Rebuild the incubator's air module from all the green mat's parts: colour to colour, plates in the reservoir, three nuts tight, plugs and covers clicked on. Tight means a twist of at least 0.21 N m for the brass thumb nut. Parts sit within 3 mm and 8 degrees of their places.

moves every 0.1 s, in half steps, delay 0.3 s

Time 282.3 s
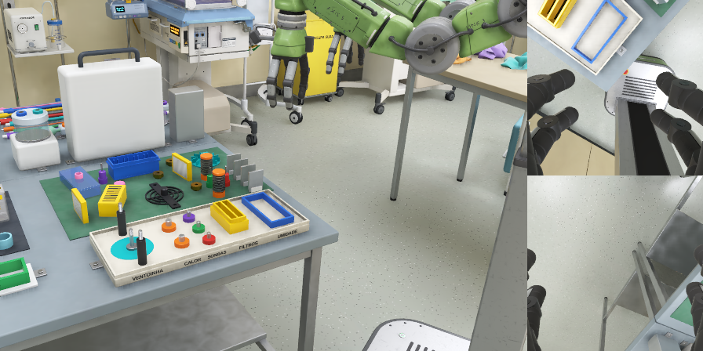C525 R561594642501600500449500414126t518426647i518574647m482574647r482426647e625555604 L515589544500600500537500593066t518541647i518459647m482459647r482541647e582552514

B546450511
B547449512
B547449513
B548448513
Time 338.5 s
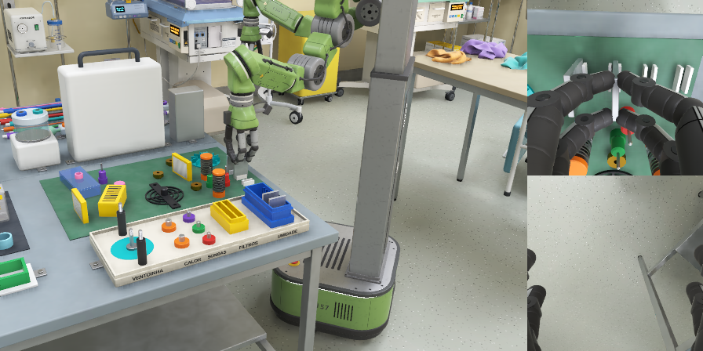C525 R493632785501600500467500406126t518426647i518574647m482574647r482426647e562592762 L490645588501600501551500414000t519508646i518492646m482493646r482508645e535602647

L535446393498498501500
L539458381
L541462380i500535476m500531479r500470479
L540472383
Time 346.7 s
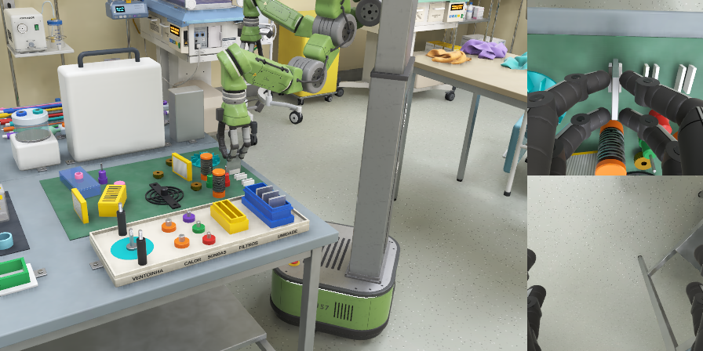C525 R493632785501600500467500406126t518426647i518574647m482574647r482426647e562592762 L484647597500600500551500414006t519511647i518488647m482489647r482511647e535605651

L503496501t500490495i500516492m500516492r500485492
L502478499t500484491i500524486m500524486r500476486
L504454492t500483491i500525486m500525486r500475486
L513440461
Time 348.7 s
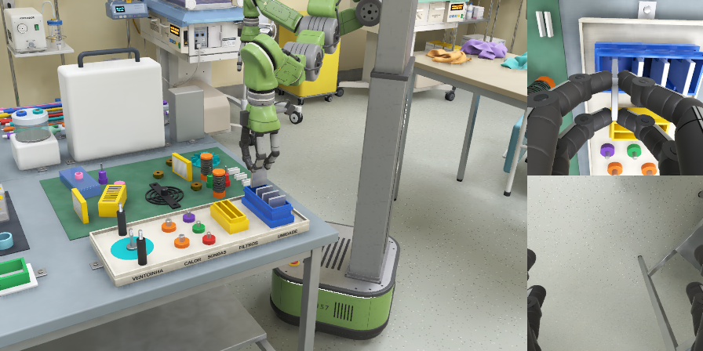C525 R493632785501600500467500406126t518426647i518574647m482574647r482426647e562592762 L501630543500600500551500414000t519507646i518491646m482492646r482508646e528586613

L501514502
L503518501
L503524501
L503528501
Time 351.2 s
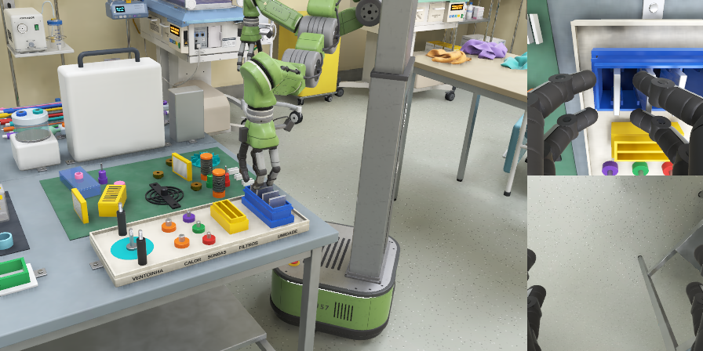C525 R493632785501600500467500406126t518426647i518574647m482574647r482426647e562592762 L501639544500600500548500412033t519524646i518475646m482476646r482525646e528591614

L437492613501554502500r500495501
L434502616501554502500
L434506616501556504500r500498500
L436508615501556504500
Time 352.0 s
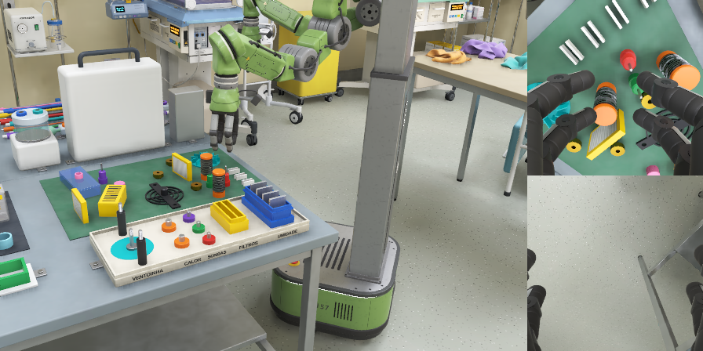C525 R493632785501600500467500405126t518426647i518574647m482574647r482426647e562592762 L477633586497600500481499402034t519525646i518475646m482476646r482525647e527593639

L449554592503544503500
L463548567501532504500
L478536544501520504500
L489518523501510502500
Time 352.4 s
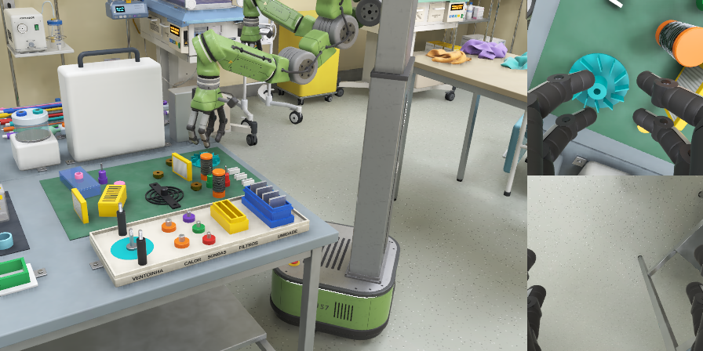C525 R493632785501600500467500406126t518426647i518574647m482574647r482426647e562592762 L464642609497600502445500416034t519525646i518475646m482476646r482525647e528598649

hold
hold
hold
L504512499
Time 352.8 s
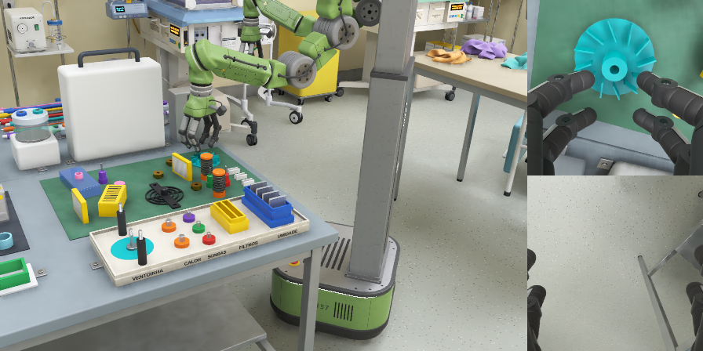C525 R493632785501600500467500405126t518426647i518574647m482574647r482426647e562592762 L459648617496600503434500424034t519525646i518475646m482476646r482525647e528602652

L504524500503500501500
L504524500
L504520499
L503512501
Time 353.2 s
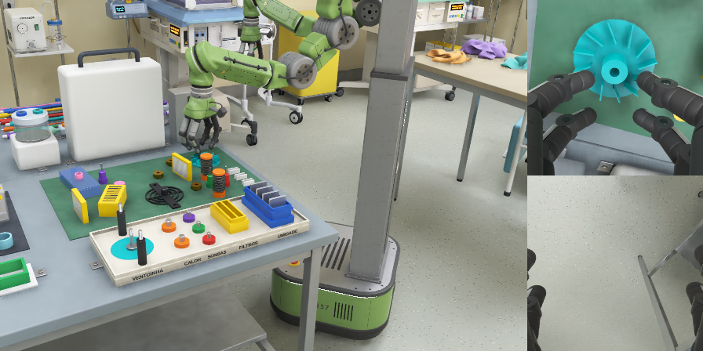C525 R493632785501600500467500406126t518426647i518574647m482574647r482426647e562592762 L460650617496600503434500424034t519525646i518475646m482476646r482525647e528602652

L503504501
hold
Lt500497500i500504500m500505499r500494499
Lt500492498i500511497m500512497r500487496
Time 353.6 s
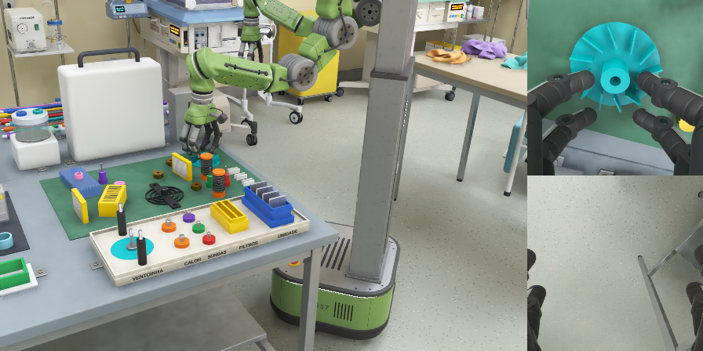C525 R493632785501600500467500406126t518426647i518574647m482574647r482426647e562592762 L460653617495600504435500424034t519525646i518475646m482476646r482525647e528604653

L503500501t500487496i500518495m500518494r500481494
L503496501t500502501i500497501m500496501r500505501
Li500492503
Lt499507502i500490503
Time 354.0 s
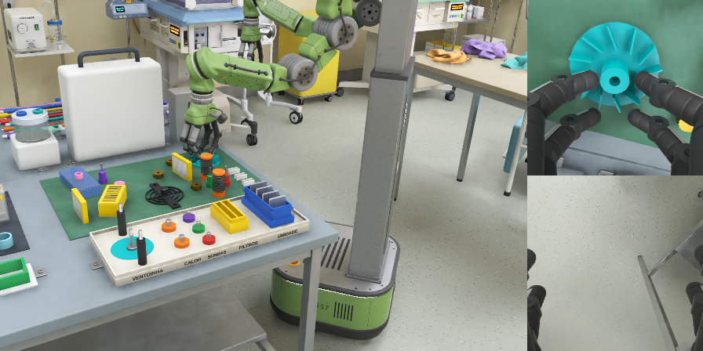C525 R493632785501600500467500406126t518426647i518574647m482574647r482426647e562592762 L460654617496600504434500424024t519521645i518481645m482483645r482517645e528604653

L503496501i500495501r500506501
Lt500501500i500498500
Lt500499499
Lt500498500i500502500m500501500r500499500
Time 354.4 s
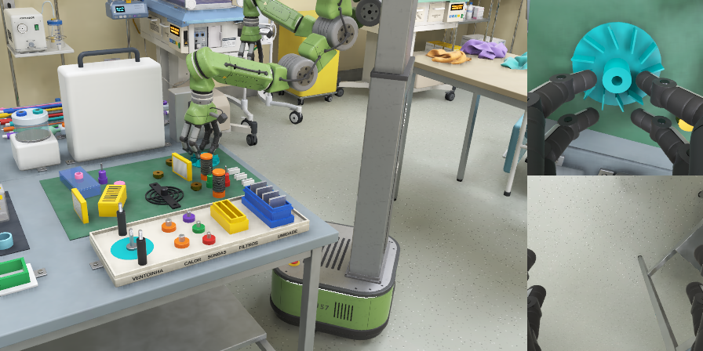C525 R493632785501600500467500406126t518426647i518574647m482574647r482426647e562592762 L460653617496600504435500424033t518525647i518476647m482477646r482523646e529604653

Lt500493500i500507500m500506500r500494500
Lt500489500i500512500m500511500r500488500
Lt500491500i500509500m500508500r500491500
Lt500494498i500510497m500509497r500491497
Lt500488494i500519491m500516492r500484492
Lt500481490i500529485m500525487r500476487
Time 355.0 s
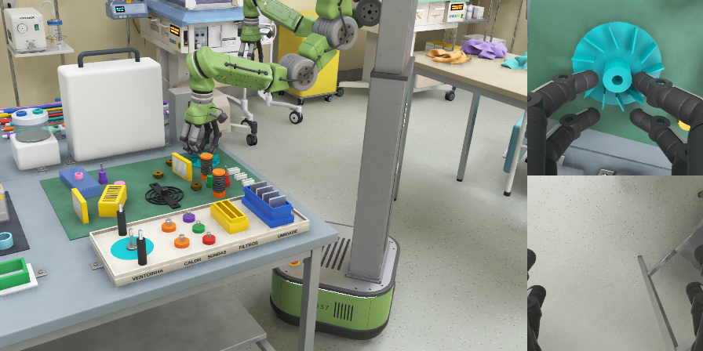C525 R493632785501600500467500406126t518426647i518574647m482574647r482426647e562592762 L460653617496600504435500424023t518519647i518480647m482481647r482520647e529604653

L502482499t500480491
L502458495t500479491i500528486r500484492
L501428478m500516492
L500402460t500480491
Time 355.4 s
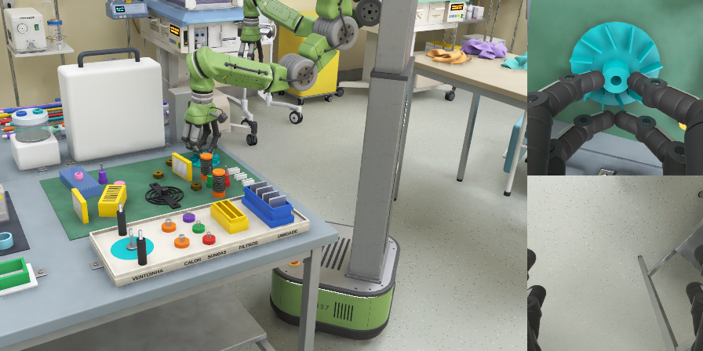C525 R493632785501600500467500406126t518426647i518574647m482574647r482426647e562592762 L460653617496600504435500424016t518517646i518484646m482494642r482506642e529604653

L498402430500502500500
L496418403
L495442382499502498500
L493462372499504498500
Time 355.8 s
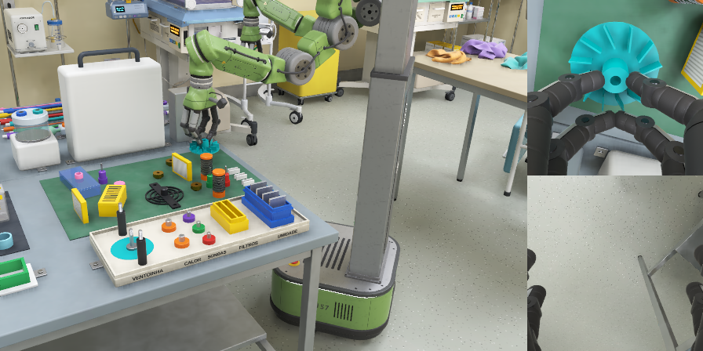C525 R493632785501600500467500406126t518426647i518574647m482574647r482426647e562592762 L460638612495600504435500424016t518516646i518484646m482495642r482506642e525597649

L494478368498504501500
L495484365
L495492372496502501500
L495500376
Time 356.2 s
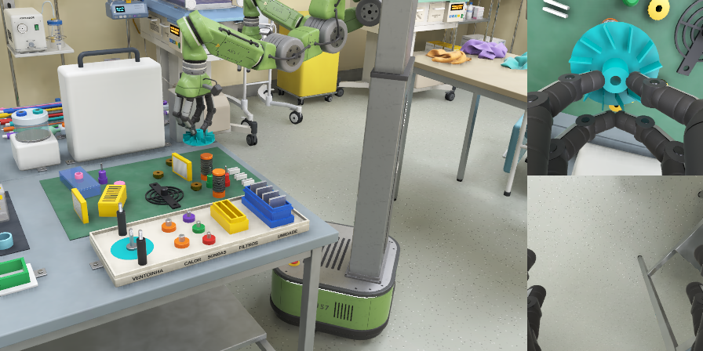C525 R493632785501600500467500406126t518426647i518574647m482574647r482426647e562592762 L458625588496600505433501426016t518516646i518484646m482495642r482506642e515585634

L497504399496502501500
L497504429
L499502462
L500500489
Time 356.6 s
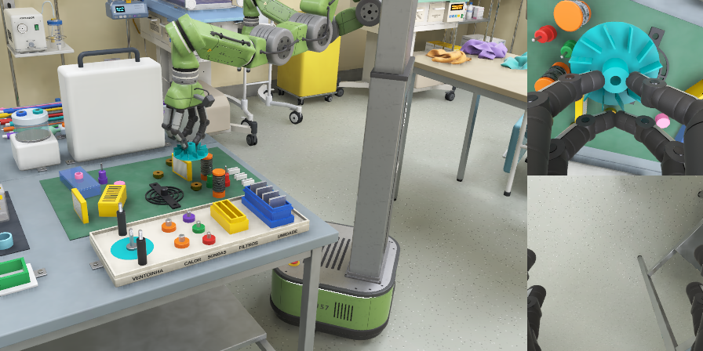C525 R493632785501600500467500406126t518426647i518574647m482574647r482426647e562592762 L456624559497600505431501427016t518516646i518484646m482495642r482506642e507575615

hold
hold
hold
hold
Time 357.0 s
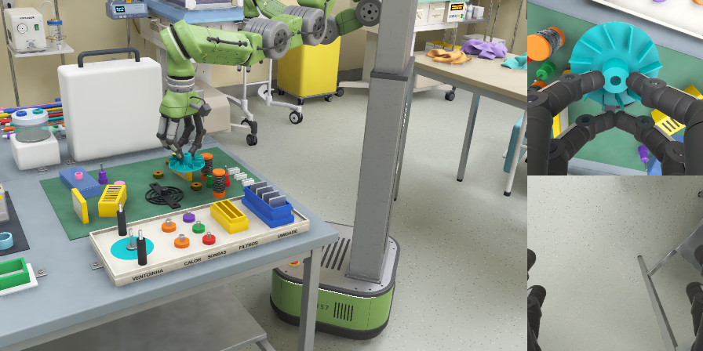C525 R493632785501600500467500406126t518426647i518574647m482574647r482426647e562592762 L456625549496600504431501428016t518516646i518484646m482495642r482506642e505570608

L502500499
hold
L503498501
hold
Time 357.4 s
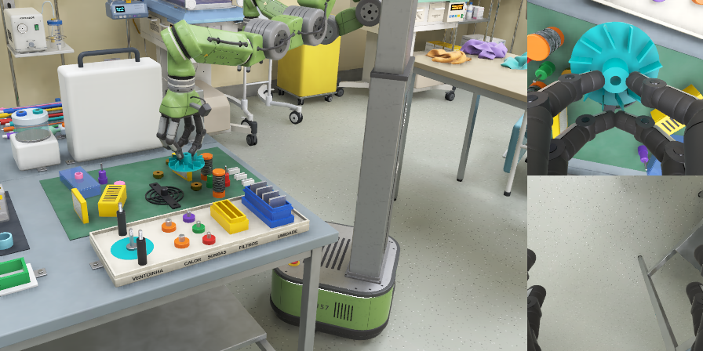C525 R493632785501600500467500406126t518426647i518574647m482574647r482426647e562592762 L455625549496600504431500428016t518516646i518484646m482495642r482506642e505571608

hold
B500501500
B500507500
B500516500
B501526499
B501535499
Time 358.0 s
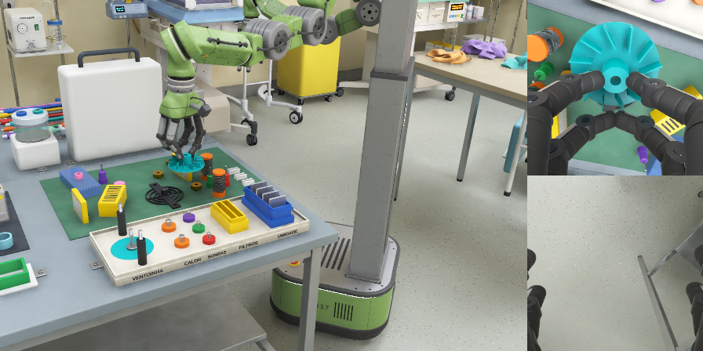C525 R493632785501600500467500406126t518426647i518574647m482574647r482426647e562592762 L455625549496600503431500428016t518516646i518484646m482495642r482506642e505571608

B501543499
B501548499
B502551499
B502552499
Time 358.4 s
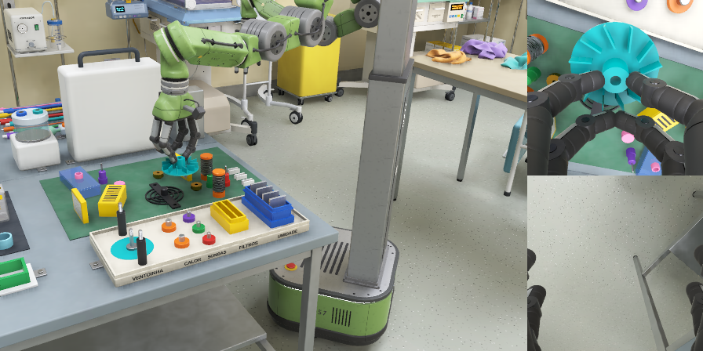C525 R490632776500600499467500406126t518426647i518574647m482574647r482426647e559592753 L452624540496600503431499428016t518516646i518484646m482495642r482506642e501571598

B501552499
B501550499
B501546499
B501539499
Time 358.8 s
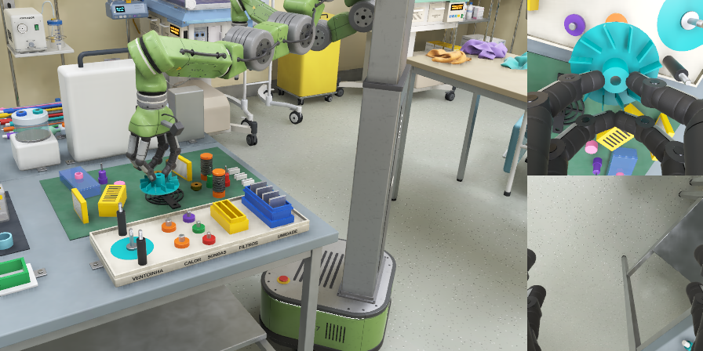C525 R482632754501600500467500406126t518426647i518574647m482574647r482426647e551592732 L443625519496600504431500428016t518516646i518484646m482495642r482506642e493571577

B501531499
B501523499
B500513500
hold
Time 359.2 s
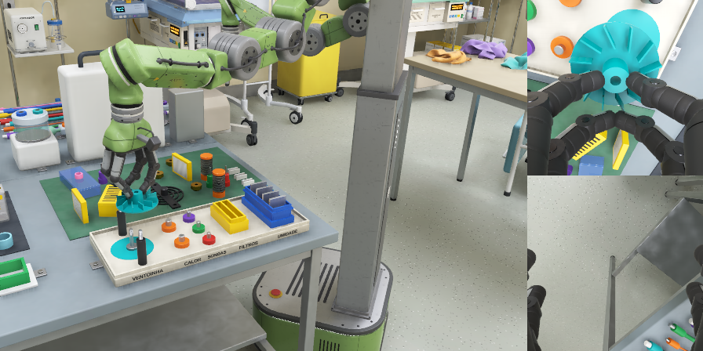C525 R475632735501600500467500406126t518426647i518574647m482574647r482426647e544592713 L435625500496600504430500428016t518516646i518484646m482495642r482506642e486571559

hold
hold
hold
hold
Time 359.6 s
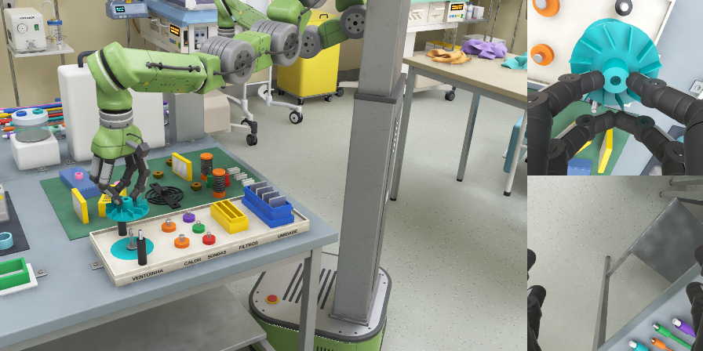C525 R472632730501600500466500406126t518426647i518574647m482574647r482426647e542592707 L433625494496600504430500428016t518516646i518484646m482495642r482506642e483571553

hold
hold
hold
hold
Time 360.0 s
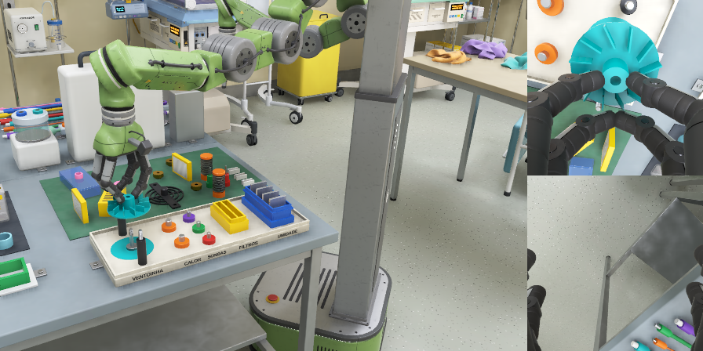C525 R473632730501600500466500406126t518426647i518574647m482574647r482426647e542592707 L433625495496600504430500428016t518516646i518484646m482495642r482506642e483571553

hold
L503518508
L502540512
L500548513
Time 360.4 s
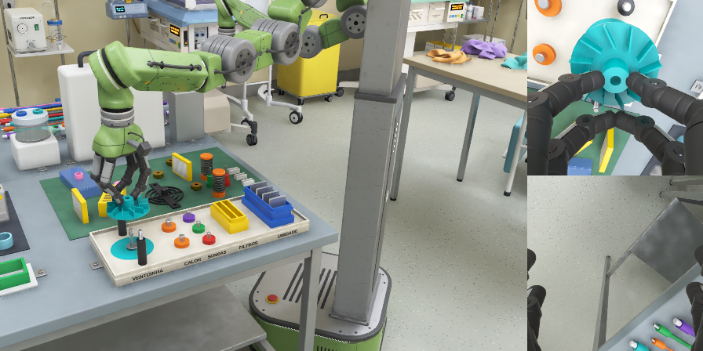C525 R473632730501600500466500406126t518426647i518574647m482574647r482426647e542592707 L433625494496600504430500428016t518516646i518484646m482495642r482506642e483571553

L499542509500502500500
L502524506
L504506505
hold
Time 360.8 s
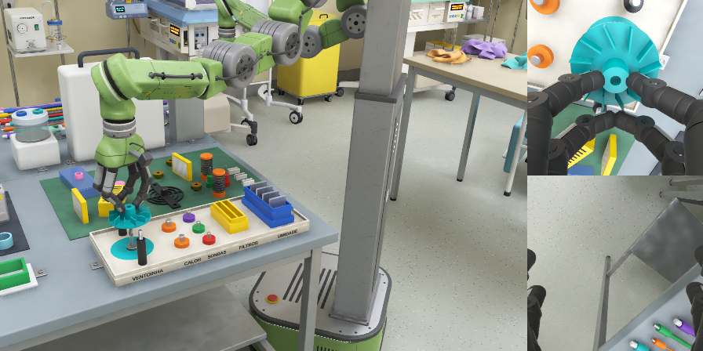C525 R473632730501600500466500406126t518426647i518574647m482574647r482426647e542592707 L433632496496600504430500428016t518516646i518484646m482495642r482506642e484575554

hold
hold
hold
hold
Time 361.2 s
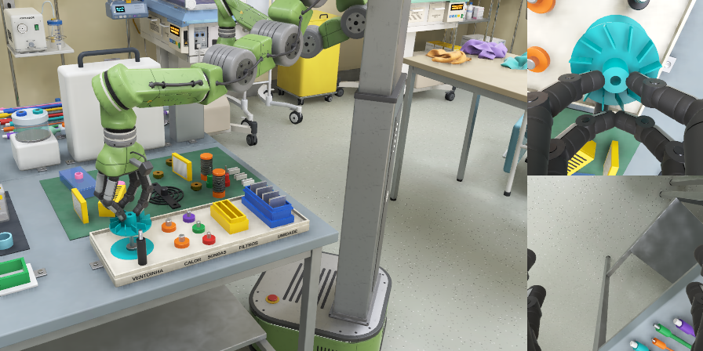C525 R473632730501600500466500406126t518426647i518574647m482574647r482426647e542592707 L433636497496600504430500429016t518516646i518484646m482495642r482506642e484577555

L503496501
hold
L503496501
L503496501
hold
L503498501
L503500501499500503500
L503504501497500503500
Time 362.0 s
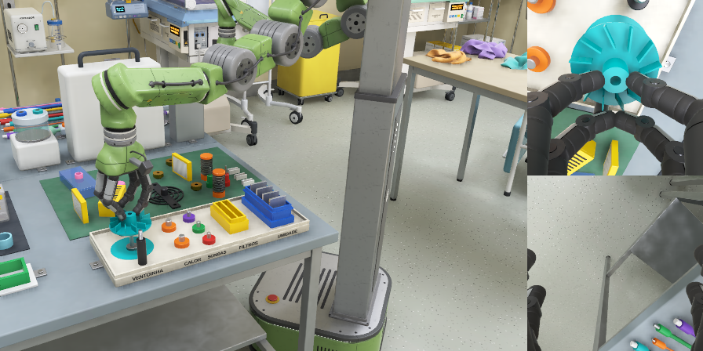C525 R473632730501600500466500406126t518426647i518574647m482574647r482426647e542592707 L433635497496600504430500429016t518516646i518484646m482495642r482506642e484576555

L503506501
L503508501
L503510501
L503508501
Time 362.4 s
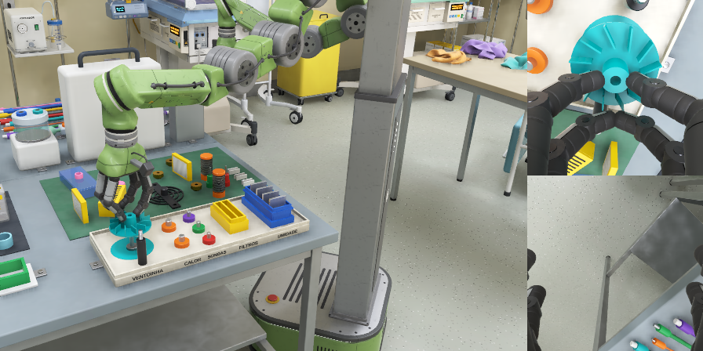C525 R473632730501600500466500406126t518426647i518574647m482574647r482426647e542592707 L433636497495600503430498429016t518516646i518484646m482495642r482506642e484578555

L503508503
L503508503
L503508501
L503508501
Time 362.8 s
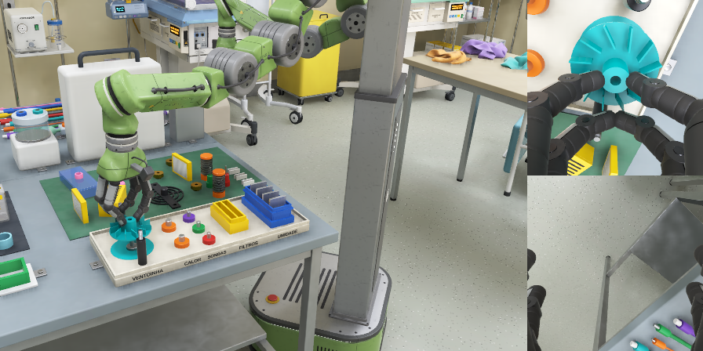C525 R473632730501600500466500406126t518426647i518574647m482574647r482426647e542592707 L433639497495600503430498429016t518516646i518484646m482495642r482506642e484578555

L503508501
L503508501
L503508501
L503508501
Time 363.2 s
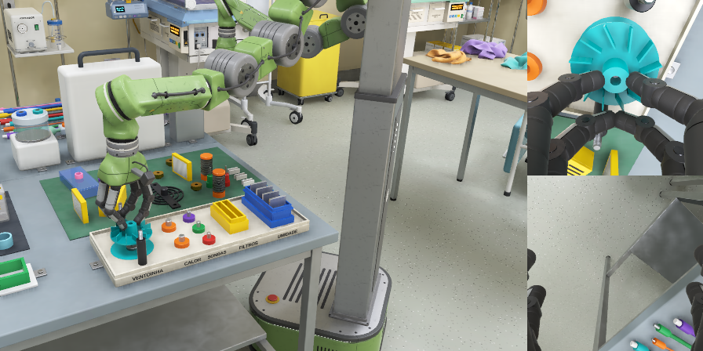C525 R473632730501600500466500406126t518426647i518574647m482574647r482426647e542592707 L433641497495600503430498429016t518516646i518484646m482495642r482506642e485579556

L503508501
L503508501
L503508501
L503508501
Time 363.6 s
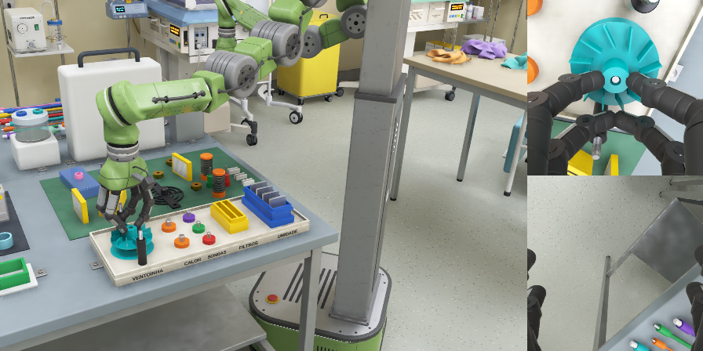C525 R473632730501600500466500406126t518426647i518574647m482574647r482426647e542592707 L433644497495600503430498429016t518516646i518484646m482495642r482506642e485580556

L503510501
L503508501
L503508501
L503506501
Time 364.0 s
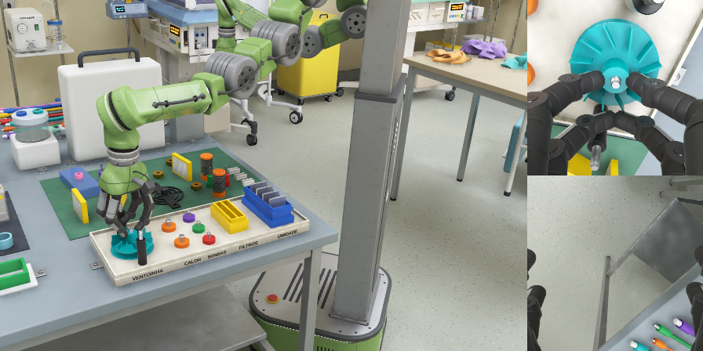C525 R473632730501600500466500406126t518426647i518574647m482574647r482426647e542592707 L433646497495600503430498429016t518516646i518484646m482495642r482506642e485581556

hold
hold
Lt500489496i500515494m500508496r500492496
L503498501t500499500i500501500m500501500r500499500
Lt500501500i500499500m500499500r500501500
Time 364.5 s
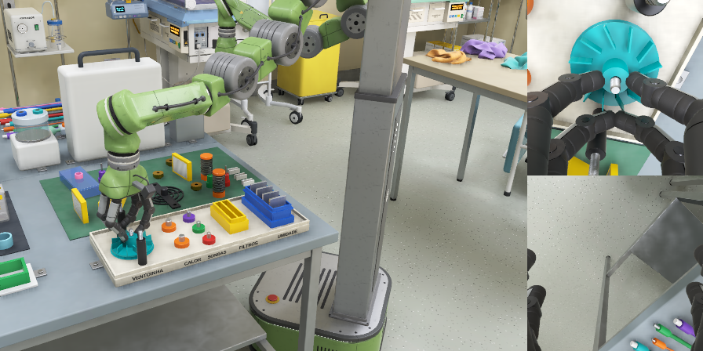C525 R473632730501600500466500406126t518426647i518574647m482574647r482426647e542592707 L433648497495600502430498429016t518516646i518484646m482495642r482506642e484581555

Lt500502500i500499500m500499500r500501500
Li500499500m500498500r500502500
Lt500502500i500498500m500498500r500502500
L503496501t500509500i500492500m500487502r500512502
L503492501t500508500m500485503r500514503
L503476501t500505500m500486503r500514503
L502456506i500498500m500491502r500509502
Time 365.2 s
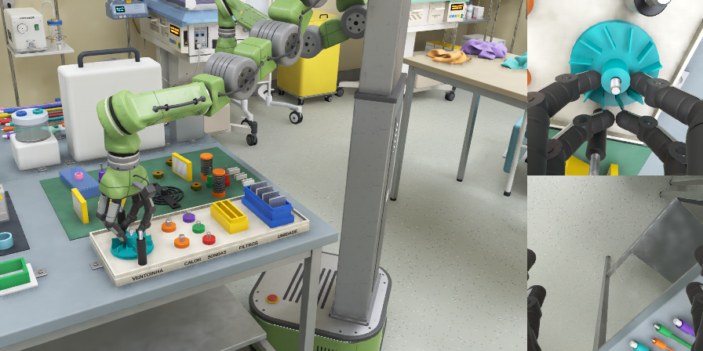C525 R473632730501600500466500406126t518426647i518574647m482574647r482426647e542592707 L433648497495600503430498429023t518520646i518481647m482492643r482509643e484581555

L502424512501496502500m500495501
L502404529501490502500m500497501r500503501
L500428570502476499500
L498468610502460499500
